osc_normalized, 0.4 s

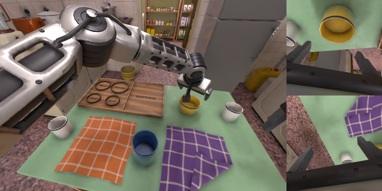R 330 -341 198, 0 0 -100, 15 99 0, 110. L 556 -150 118, 45 -31 -84, 55 83 -1, 110. Base. Camera 123 14 452, 74 13 -67, 17 -99 0

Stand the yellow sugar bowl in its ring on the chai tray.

[0.000, 0.000, 0.000, 0.000, 0.000, 0.000, -1.00, 0.015, -0.026, -0.147, -0.006, -0.010, -0.016, -1.00, 0.000, 0.000, 0.000]
